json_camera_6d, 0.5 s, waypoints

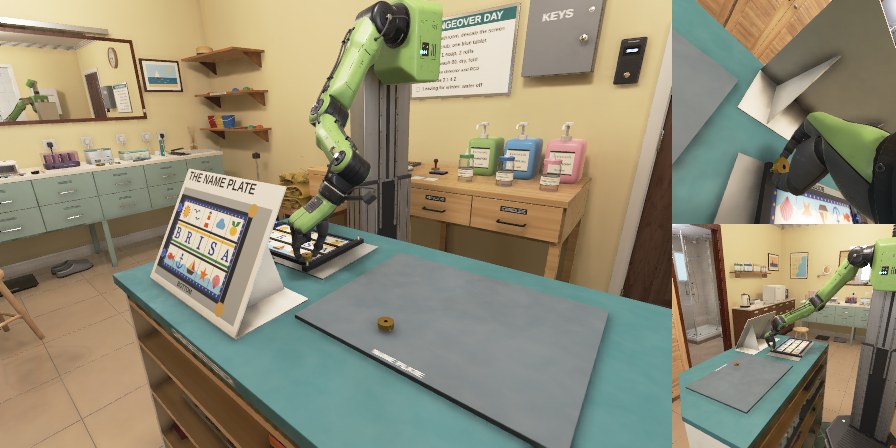R -66 70 809, -10 86 50, -84 20 -51, 11, tips 15 28 124, 16 65 125, 7 45 63, -10 43 56. Base. Camera 367, -3 -95 -32
{"arm": {"position": [-0.066, 0.070, 0.809], "rotation": [0.536, 0.474, -0.699, -0.838, 0.197, -0.509], "gripper": 0.011, "thumb": [0.015, 0.028, 0.124], "index": [0.016, 0.065, 0.125], "middle": [0.007, 0.045, 0.063], "ring": [-0.010, 0.043, 0.056]}, "base": [0.000, 0.000, 0.000]}

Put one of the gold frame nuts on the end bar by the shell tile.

{"arm": {"position": [-0.067, 0.074, 0.811], "rotation": [0.544, 0.460, -0.702, -0.833, 0.194, -0.518], "gripper": 0.000, "thumb": [0.016, 0.038, 0.121], "index": [0.017, 0.054, 0.122], "middle": [0.007, 0.045, 0.062], "ring": [-0.010, 0.043, 0.056]}, "base": [0.000, 0.000, 0.000]}
